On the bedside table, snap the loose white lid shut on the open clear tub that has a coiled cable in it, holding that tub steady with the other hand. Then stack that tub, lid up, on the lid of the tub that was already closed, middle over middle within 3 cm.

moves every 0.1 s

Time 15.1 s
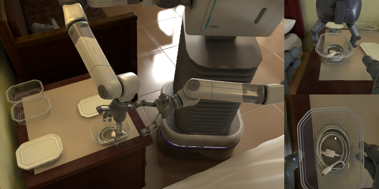C547 R471707396471595489464500593101t500438646i512557647m488555647e439605470 L497699404409522464463500593118t500568646i512433646m488433646e642663411

R501504501500500501500
hold
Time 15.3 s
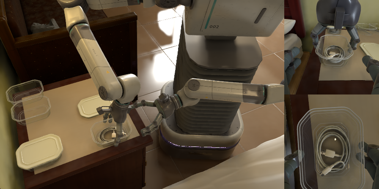C547 R471708397471595489464500593101t500438646i512557647m488555647e439608471 L497699404409522464463500593118t500568646i512433646m488433646e642662411

hold
hold
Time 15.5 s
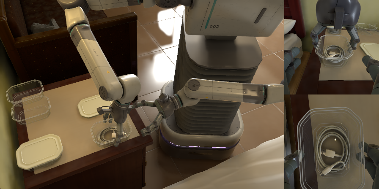C547 R471708396471595489464500593101t500439646i512557647m488555647e439608471 L497699404409522464463500593118t500568646i512433646m488433646e642662412

Rt500504500i500496500m500497500
R500499502t500499500i500500501m500500501
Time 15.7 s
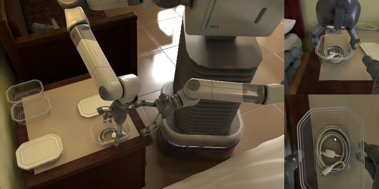C547 R471708396471595489464500593101t500438645i512558647m488555647e439608471 L497699404409522464463500593118t500568646i512433646m488433646e642663412

Ri500501500m500501500
Rt500499500i500502500m500502500
Rt500499501i500502500m500502500
